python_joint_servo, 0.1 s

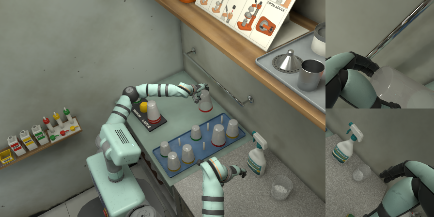R joints 111 95 -56 112 139 -116 85, 411 -298 439, 0 0 -100, 100 0 0, 81, tips 13 -10 103, 18 89 104, 3 90 105. L joints 96 65 -82 80 71 -66 85, 698 315 254, 31 9 -95, -91 -27 -32, 57, tips 13 -5 104, 18 -75 105, 3 -73 105. Torso joints 253. Base. Camera 5 -737 1478, 26 64 -72, 87 -48 -12
right.servo_j([1.945, 1.665, -0.982, 1.955, 2.429, -2.031, 1.481])
right.gripper.move(0.081)
right.move_thumb(0.013, -0.010, 0.103)
right.move_index(0.018, 0.089, 0.104)
right.move_middle(0.003, 0.090, 0.105)
left.servo_j([1.673, 1.139, -1.436, 1.390, 1.241, -1.160, 1.490])
left.gripper.move(0.057)
left.move_thumb(0.013, -0.005, 0.104)
left.move_index(0.018, -0.075, 0.105)
left.move_middle(0.003, -0.073, 0.105)
torso.move(0.253)
base.move(0.000, 0.000, 0.000)

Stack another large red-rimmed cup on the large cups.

right.servo_j([1.945, 1.665, -0.983, 1.956, 2.428, -2.031, 1.481])
left.servo_j([1.679, 1.304, -1.413, 1.555, 1.295, -1.195, 1.479])
left.gripper.move(0.042)
left.move_thumb(0.014, -0.019, 0.104)
left.move_index(0.017, -0.067, 0.106)
left.move_middle(0.003, -0.069, 0.104)
